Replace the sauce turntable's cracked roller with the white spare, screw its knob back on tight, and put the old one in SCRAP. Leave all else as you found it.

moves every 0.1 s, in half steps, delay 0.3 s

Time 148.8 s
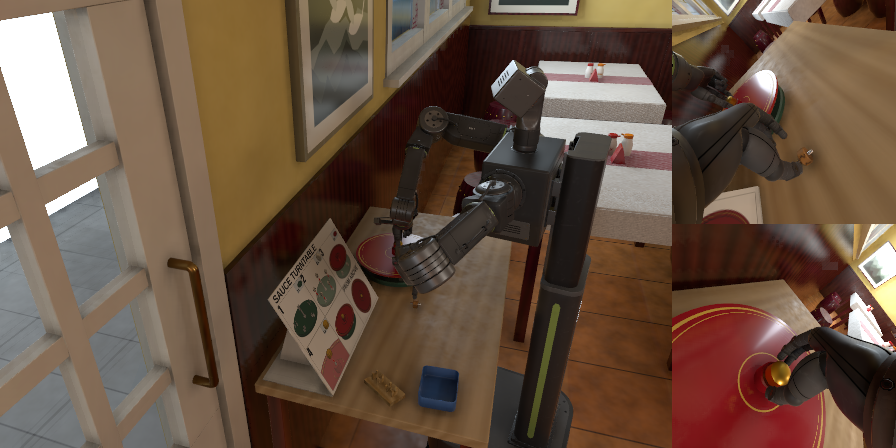C528 R544724633501600500507500600037t513514604i520564605m506564606r492534556l482533550e571630656 L552731576500600500472500404024t512486605i513435605m505463562r492466556l482467550e544653489

R502498500500540500500t500499500i500494500e497500484
R502500500500570500500t501508499i500496499m499494498r500500499e494500469
R502500500500596500500t502519494i499491497m499488495r500500497l500500498e493502463
R504498499500614500500t504530489i498487495m499484493l501500498e493504463
R504498499500622500500t504530488i498486495e495506473
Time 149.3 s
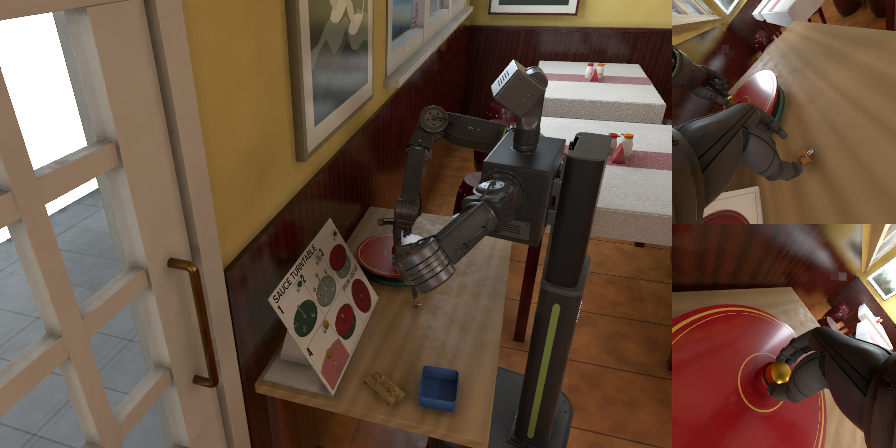C528 R544724633500600500506500600028t512518605i520558606m506560606r492534556l482533550e571630656 L552731576500600500472500404024t512486605i513435605m505463562r492466556l482467550e544653489

R502498500498624500500t503530488i497485495m500484494r500500498l501501498e498508488
R502496500498622502500r500500498e497514507
R502496502498622502500r500500498l500500498
R502498500500622500500r500500498l500500498e507536568
R502498500500612498500e516544589
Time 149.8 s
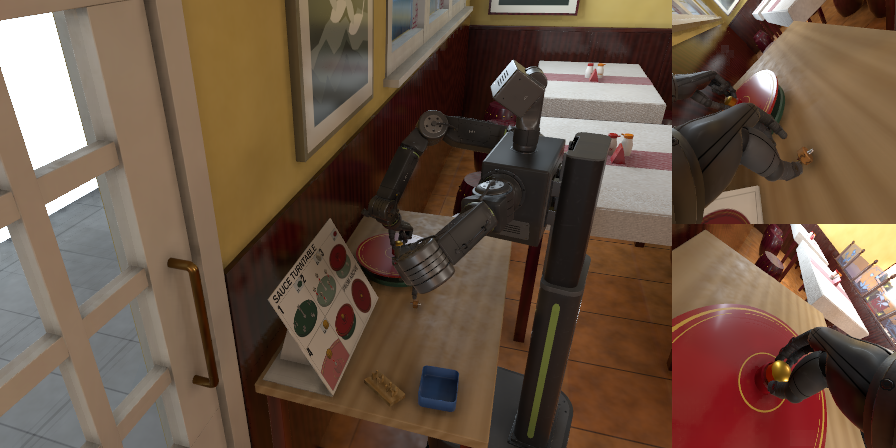C528 R544724633500600500576500565023t513521604i521557605m505557605r492534553l483533548e570631650 L552731576500600500472500404024t512486605i513435605m505463562r492466556l482467550e544652489

R502498502498598498500i498484495r500500498l500500498e521550598
R502498502498586500500e529540592
R504498501500584500500r499501498l500501499
R504498501500584500500e530514569
R504498499500584500500e537514572
